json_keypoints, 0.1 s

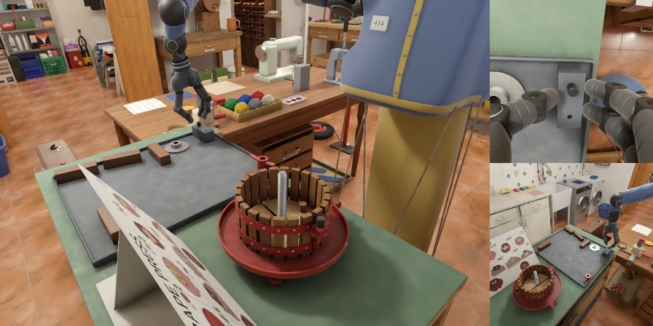R 604 -469 94, -15 2 -99, -99 -2 15, 28, tips 0 -26 177, 15 24 178, -15 25 178. Base. Camera 1109 562 520, -50 -72 -49, -81 59 -4
{"arm": {"points": [622.2, -470.8, 212.9, 628.2, -468.2, 90.6, 580.5, -469.4, 97.8], "thumb": [0.0, -26.3, 176.6], "index": [15.2, 24.4, 178.0], "middle": [-15.2, 24.6, 178.3]}, "base": [0.0, 0.0, 0.000]}

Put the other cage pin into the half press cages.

{"arm": {"points": [619.7, -469.8, 195.2, 625.6, -467.0, 72.9, 577.8, -468.0, 80.1], "thumb": [0.0, -26.4, 176.6], "index": [15.2, 24.5, 178.0], "middle": [-15.2, 24.7, 178.3]}}
